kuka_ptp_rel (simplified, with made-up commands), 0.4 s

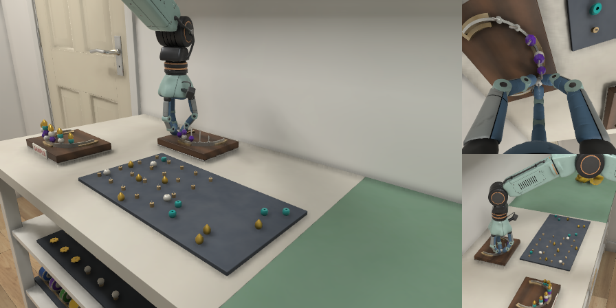R joints -21 62 49 -3 62 -109, 622 245 52, 1 0 -100, -66 75 0, 10, tips 0 -13 146, 11 6 146, -11 6 146. Torso joints 286. Base. Camera 57 -414 303, 72 60 -35, 65 -76 4

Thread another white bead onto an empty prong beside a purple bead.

GRIP(17.2)
SET_thumb({thumb_x 0.0, thumb_y -4.4, thumb_z 1.0})
SET_index({index_x 4.3, index_y 3.1, index_z 1.1})
SET_middle({middle_x -5.4, middle_y 3.5, middle_z 1.2})
